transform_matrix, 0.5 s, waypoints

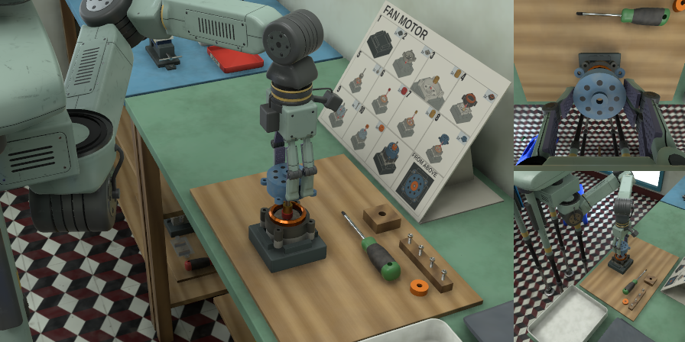R 571 0 162, 0 0 -100, -1 -100 0, 70. Base. Camera 122 -944 864, 32 77 -55, 92 -38 0
matrix: 1.000 -0.007 -0.002 0.571 -0.007 -1.000 -0.002 0.000 -0.002 0.003 -1.000 0.162; gripper: 0.070
base: 0.000 0.000 0.000

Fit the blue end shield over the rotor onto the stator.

matrix: 1.000 -0.006 -0.001 0.571 -0.006 -1.000 -0.003 0.000 -0.001 0.003 -1.000 0.134; gripper: 0.061
